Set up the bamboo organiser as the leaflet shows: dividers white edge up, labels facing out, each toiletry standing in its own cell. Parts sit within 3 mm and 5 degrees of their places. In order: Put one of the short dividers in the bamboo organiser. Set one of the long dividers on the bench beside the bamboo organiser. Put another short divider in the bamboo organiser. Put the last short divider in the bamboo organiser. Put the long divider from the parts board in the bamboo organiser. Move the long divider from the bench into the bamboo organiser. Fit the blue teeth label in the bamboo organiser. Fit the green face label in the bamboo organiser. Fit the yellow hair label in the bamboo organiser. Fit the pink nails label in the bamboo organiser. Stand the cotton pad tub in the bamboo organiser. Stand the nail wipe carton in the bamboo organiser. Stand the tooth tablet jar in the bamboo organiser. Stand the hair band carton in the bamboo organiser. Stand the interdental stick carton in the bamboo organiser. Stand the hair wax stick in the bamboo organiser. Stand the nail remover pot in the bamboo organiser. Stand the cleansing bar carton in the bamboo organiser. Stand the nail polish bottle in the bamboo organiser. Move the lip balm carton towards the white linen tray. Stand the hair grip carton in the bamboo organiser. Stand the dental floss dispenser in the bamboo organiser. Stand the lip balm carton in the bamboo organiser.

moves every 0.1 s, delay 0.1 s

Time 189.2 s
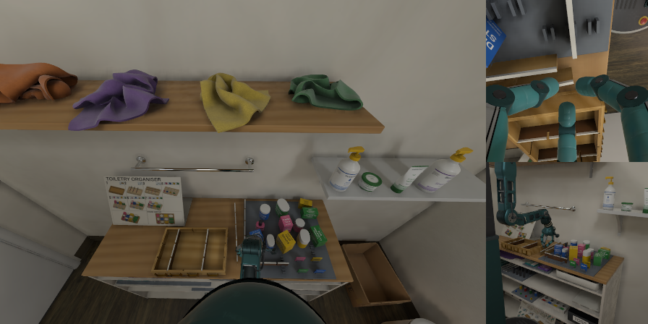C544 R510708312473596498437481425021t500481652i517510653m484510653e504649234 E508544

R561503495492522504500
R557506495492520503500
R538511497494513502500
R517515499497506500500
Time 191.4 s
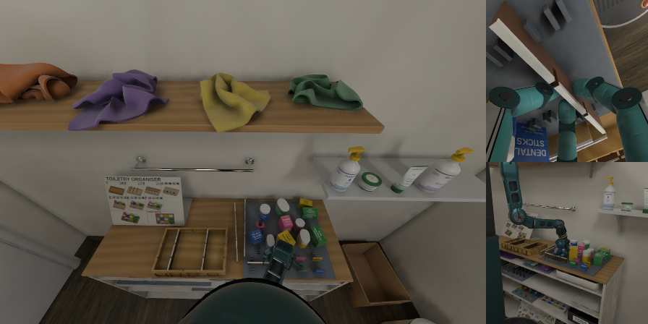C544 R536723309466594497418469453012t500486653i512507653m488507653e509649247 E508544

Rt500505500i497498500m505497500
Rt500506500i499499499m501499500
Rt500506499m500500499
Rt500505497i491495495m507496496
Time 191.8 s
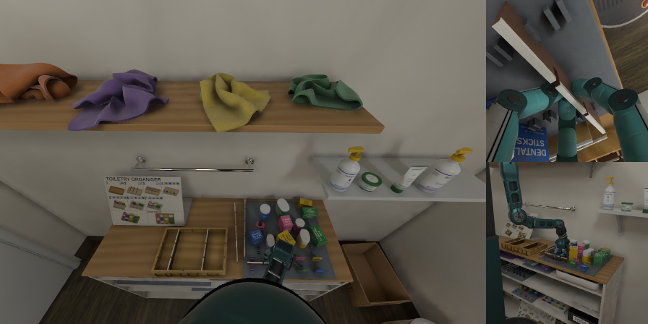C544 R536723309466594497418469453006t500491653i512507654m491505653e509649247 E508544

Rt500511493i481489489m517490490
Rt500515490i476486485m521488486
hold
hold
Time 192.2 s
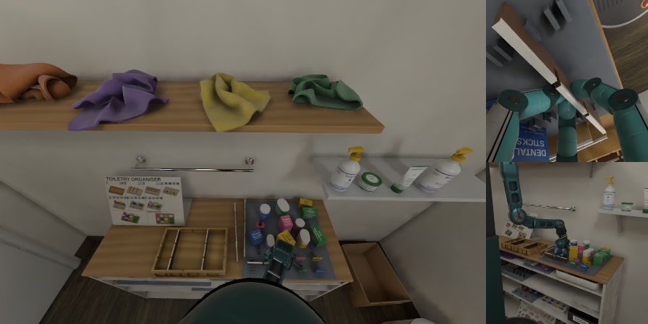C544 R536723309466594497418469453001t500493652i511506653m494503651e509649247 E508544

R500498500i477486485m519489487
R500495500i476486484m519489486
R500489500t500515491m520489486
R498484500i475486483m520488485
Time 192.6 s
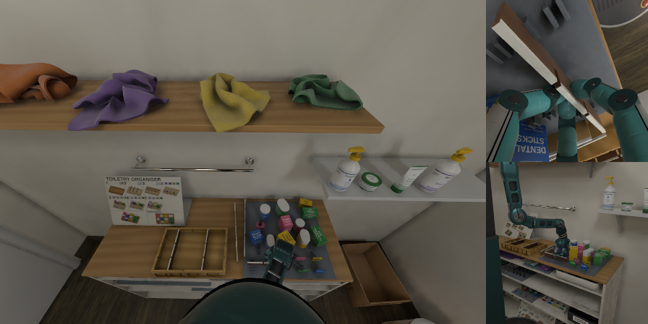C544 R536722309466594497418469453001t500493652i511506653m494503651e509649247 E508544

R485478501500504500500
R469474502500510500500t500516490i474485482m521488484
R456478505501515499500t500517489i473484481m522487483
R448484507501519499500t500519488i471483478m524486481
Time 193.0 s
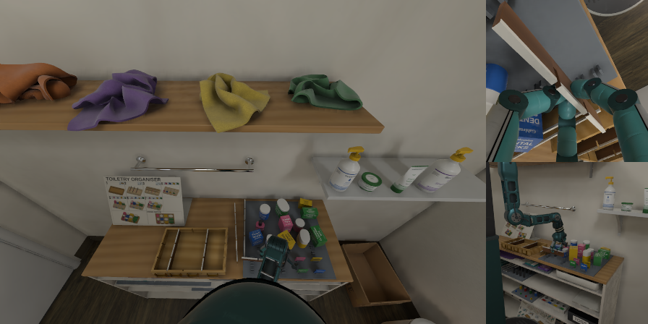C544 R527712310467594501413470461001t500493651i511506653m494503651e506649243 E508544

R445490509500521499500
R446494511500521500500
R445497513500522501500
R442498513501524502500
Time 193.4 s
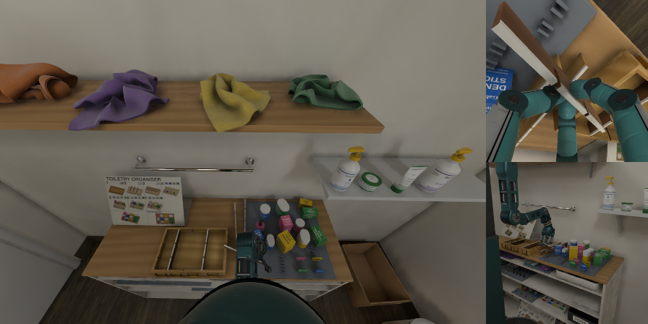C544 R504708314471595512405472490000t500493651i511506653m494503651e505649239 E508544

R438500514501526502500
R436502513500527502500
R434502513500528503500
R434503512500528504500
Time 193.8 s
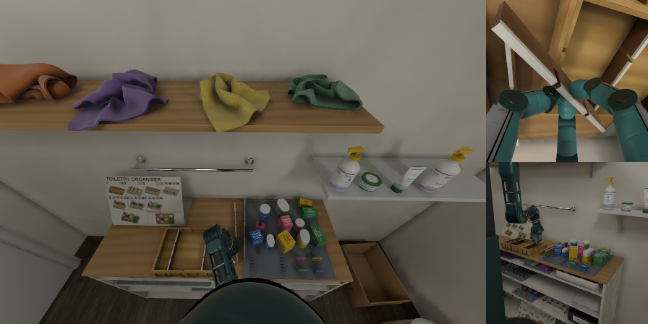C544 R477708320477594525408470527000t500493651i511506653m494503651e502648249 E508544

R434503510499529504500
R434502507499531503500
R436499501497533502500
R442496495495532501500
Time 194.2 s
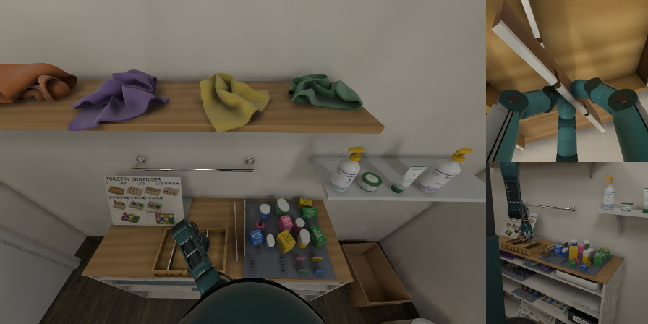C544 R452709324485593533427467560000t500493651i511506653m494503651e487644263 E508544

R462499493495522501500
R483504495497510501500
R496504498498503501500
hold
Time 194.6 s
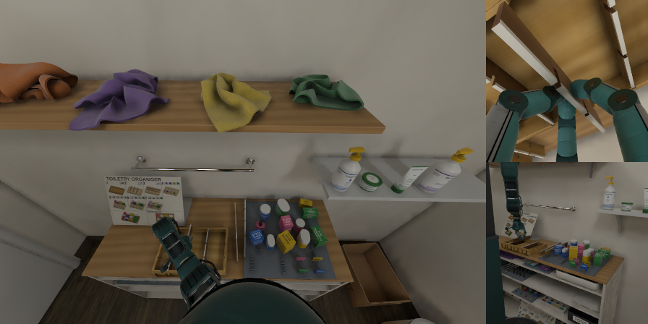C544 R436710322497595531451471582000t500493651i511506653m494503651e475637272 E508544

R501500500
hold
hold
hold
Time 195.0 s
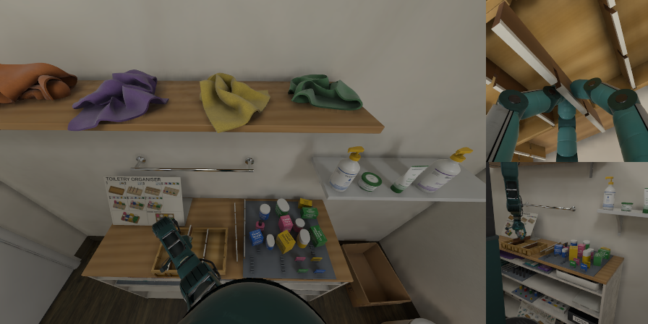C544 R435710322496595531451471582000t500493651i511506653m494503651e474637272 E508544

R500502499501500502500
R501505499502500503500
R501505499
R500504500
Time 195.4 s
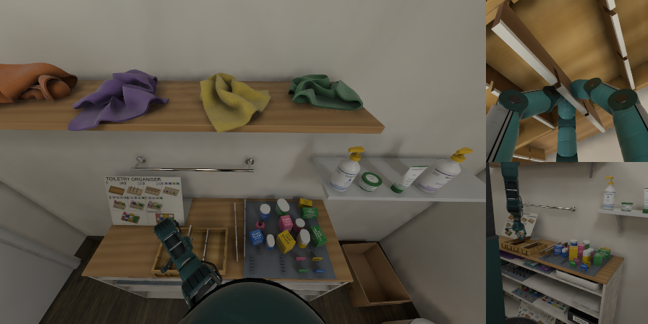C544 R435711321494594532452469582000t500493651i511506653m494503651e475638271 E508544

R500504500
R500503500
R500502500
R499502500
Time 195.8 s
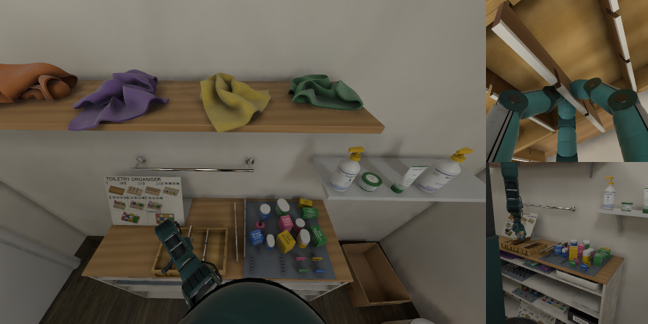C544 R436712321494594532452469582000t500493651i511506653m494503651e476638271 E508544

hold
hold
R500500500
R501501500
hold
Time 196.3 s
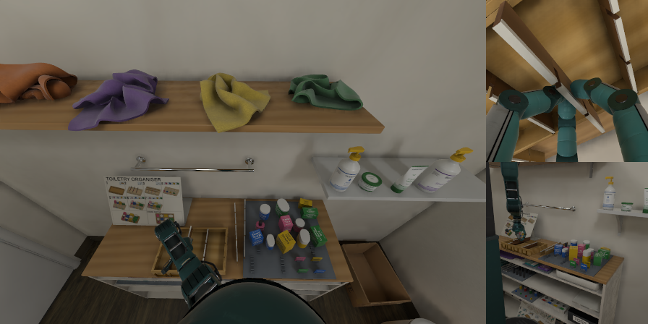C544 R435713321494594532452469582000t500493651i511506653m494503651e475638271 E508544

R502501500
R501501500
R500502500
R499502501499500500500
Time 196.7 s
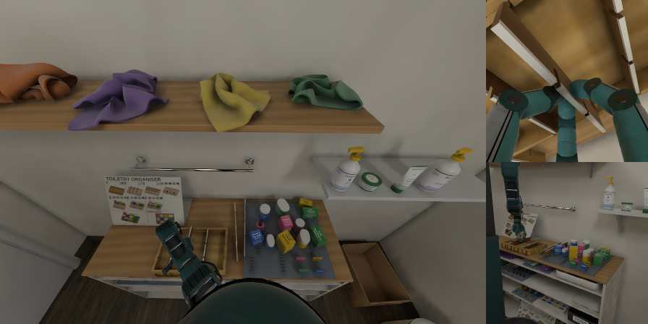C544 R436714321494594532452469582000t500493651i511506653m494503651e475638271 E508544

R499501502
R500500502499500500500
hold
R500500500
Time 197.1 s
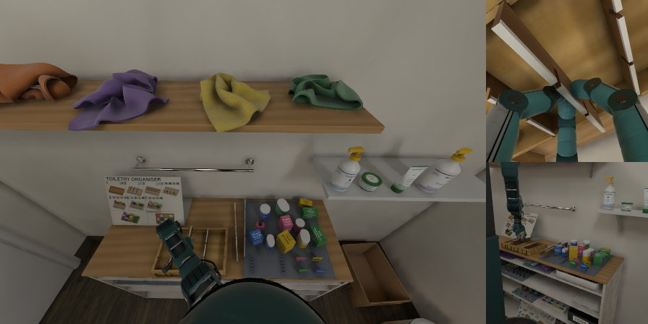C544 R435714322494595531452470582000t500493651i511506653m494503651e475637272 E508544

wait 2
R500501500
R500502500501500500500
R500502500
hold
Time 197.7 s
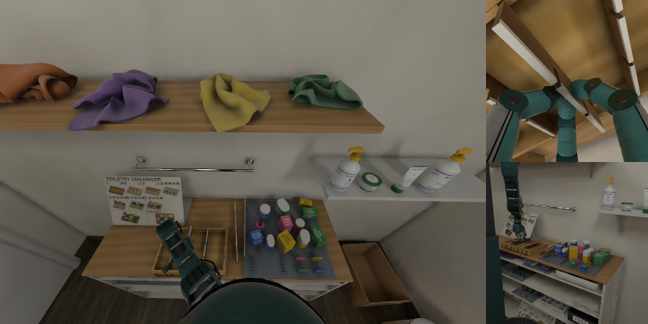C544 R435715322494595532452469582000t500493651i511506653m494503651e475637272 E508544

R500501500500501500500
hold
R500501500500500500500
R500501500500499500500
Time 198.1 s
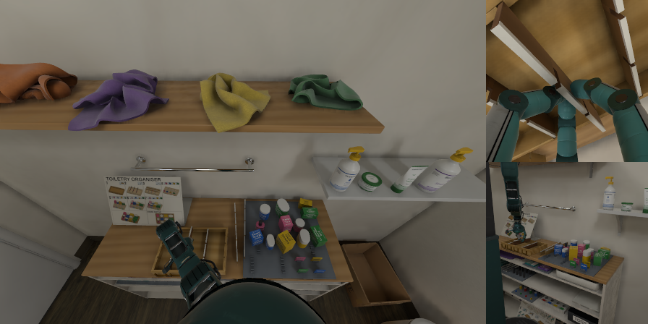C544 R435715322494595532453469583000t500493651i511506653m494503651e474637272 E508544

R501501500
R501501500500499500500
hold
R500501499
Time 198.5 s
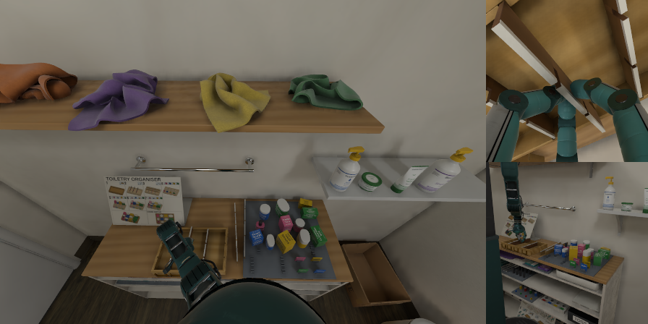C544 R436716322494595532451469582000t500493651i511506653m494503651e474637272 E508544

R500503499502501500500
R500506498503501500500
R500509499
R500512499501500500500
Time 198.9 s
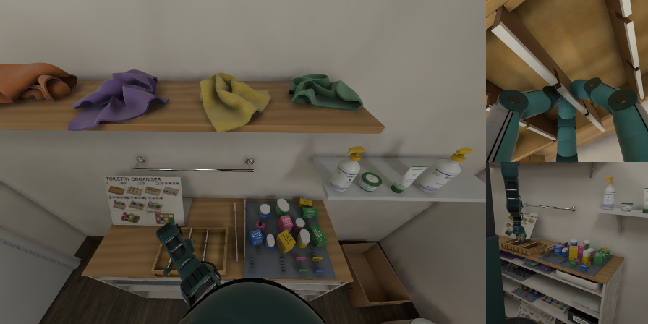C544 R435718322494594534452467581000t500494651i511506653m494503651e475637271 E508544

R500512499501500500500
R500510499501500500500
R500508499501500500500
R500505499
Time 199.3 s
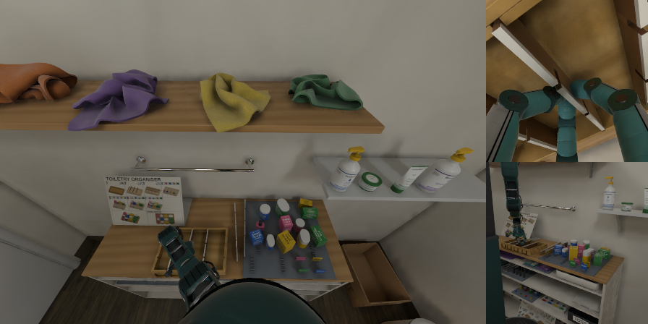C544 R436722321494593536452466581000t500494651i511506653m494503651e473636272 E508544

hold
R500501500
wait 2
Rt500500498i488493493m507496495
Rt500491500i506503500m494503500
Rt500491501
